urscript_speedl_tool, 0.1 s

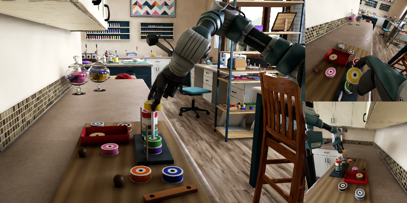R 2 181 787, -40 91 -3, -8 0 100, 49, tips 15 15 124, 24 78 125, 7 79 125, -10 42 56, -22 41 51. Base. Camera 366, 0 22 98, 100 0 0

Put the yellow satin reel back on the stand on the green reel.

speedl(in_tool([-0.025, 0.000, 0.053, 0.00, 0.00, 0.00]), a=5)
rq_move(164)
set_thumb([0.000, 0.000, 0.000])
set_index([0.000, 0.000, 0.000])
set_middle([0.000, 0.000, 0.000])
set_ring([0.000, 0.000, 0.000])
set_little([0.000, 0.000, 0.000])
set_base([0.000, 0.000, 0.00])
